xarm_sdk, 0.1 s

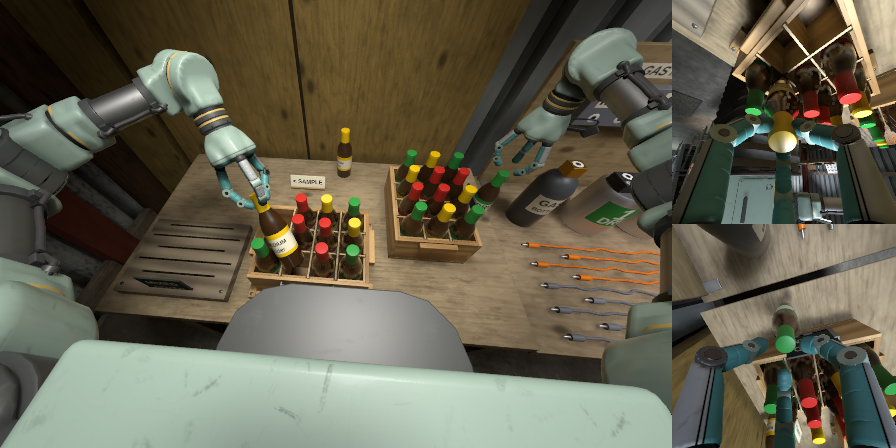R 611 -432 225, 0 0 -100, -70 71 0, 42, tips 0 -29 146, 25 14 147, -25 15 147. L 406 193 260, -41 -41 -81, 90 -30 -30, 20, tips 0 18 145, 18 -11 145, -13 -9 144. Base. Camera 100 5 628, 57 4 -82, 7 -100 0
right.set_servo_cartesian([610.7, -431.6, 225.3, -179.7, 0.1, -135.3])
right.set_gripper_position(253)
right.move_thumb(0.0, -29.1, 146.4)
right.move_index(25.2, 14.3, 146.7)
right.move_middle(-25.3, 14.7, 146.5)
left.set_servo_cartesian([406.5, 193.2, 260.3, -159.5, 29.8, 82.1])
left.set_gripper_position(121)
left.move_thumb(0.0, 17.7, 144.7)
left.move_index(18.4, -10.6, 145.4)
left.move_middle(-12.8, -8.5, 144.4)
base.move(0.0, 0.0, 0.0)

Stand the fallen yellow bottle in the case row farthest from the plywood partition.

right.set_servo_cartesian([610.4, -431.7, 225.3, -179.8, 0.1, -135.3])
right.move_thumb(0.0, -28.5, 146.4)
right.move_index(25.0, 14.5, 146.0)
right.move_middle(-24.6, 14.1, 146.6)
left.set_servo_cartesian([393.8, 180.7, 271.9, -163.4, 24.3, 80.0])
left.set_gripper_position(32)
left.move_thumb(2.0, -6.9, 130.1)
left.move_index(-15.6, 14.3, 113.9)
left.move_middle(8.4, 4.1, 129.4)
base.move(0.1, -0.2, 0.0)
